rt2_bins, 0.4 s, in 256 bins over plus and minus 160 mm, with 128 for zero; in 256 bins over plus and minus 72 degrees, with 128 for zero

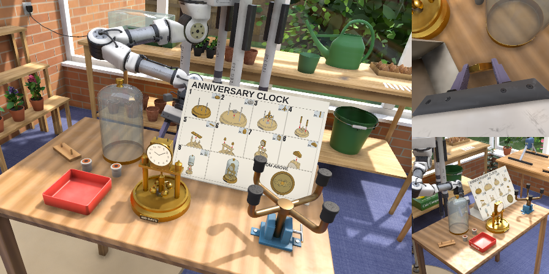R 558 219 35, 62 10 -77, 17 -99 1, 49. Base. Camera 1145 871 567, -67 -55 -50, -67 74 9

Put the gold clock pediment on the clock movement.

0 135 114 191 124 144 149 163 128 128 128
